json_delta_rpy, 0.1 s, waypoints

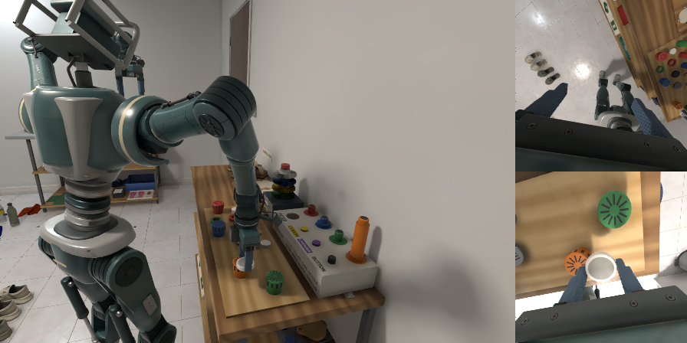R 125 -463 92, 0 0 -100, -73 -68 0, 50. L 353 221 503, 0 0 -100, 0 -100 0, 110. Base. Camera -439 -755 583, 86 40 -32, 44 -90 5

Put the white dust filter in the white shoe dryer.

{"right": {"position": {"x": 55.7, "y": -4.2, "z": 5.7}, "rotation": {"roll": -0.2, "pitch": 0.1, "yaw": 0.1}, "grip": 0.35}, "left": {"position": {"x": 0.2, "y": -0.6, "z": 0.3}}, "base": {"forward": 0.3, "left": 0.2, "turn_left": 0.0}}
